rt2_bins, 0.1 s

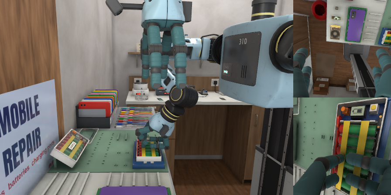R 386 -56 47, 49 -28 -83, -87 -6 -49, 0, tips 2 -3 133, 19 13 105, -19 12 105, -19 -12 105. L 398 251 315, 0 0 -100, 0 -100 0, 112, tips 19 66 131, 19 -66 131, -19 -66 131, -19 66 131. Base. Camera 467 617 351, -12 -97 -20, -99 12 1

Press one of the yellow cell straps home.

0 128 128 132 128 128 128 255 128 128 128 128 128 128 128 128 128 128 128 128 128 128 128 128 128 128 0 128 128 128 128 128 128 128 128 128 128 128 128 128 128 128
